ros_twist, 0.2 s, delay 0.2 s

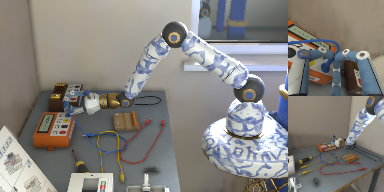R 724 -252 96, 95 -29 -14, -27 -95 13, 2, tips 0 -13 133, 3 3 131, -7 6 132. Base. Camera 757 1198 833, -22 -87 -44, -97 24 1

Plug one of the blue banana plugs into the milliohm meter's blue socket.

twist: {linear: {x: -0.012, y: -0.010, z: -0.015}, angular: {x: 0.36, y: 0.62, z: -0.09}}
gripper: {position: 0.000}
thumb: {thumb_x: 0.000, thumb_y: -0.007, thumb_z: 0.003}
index: {index_x: 0.010, index_y: 0.007, index_z: 0.010}
middle: {middle_x: -0.006, middle_y: 0.005, middle_z: 0.007}
cmd_vel: {linear: {x: 0.000, y: 0.000}, angular: {z: 0.00}}
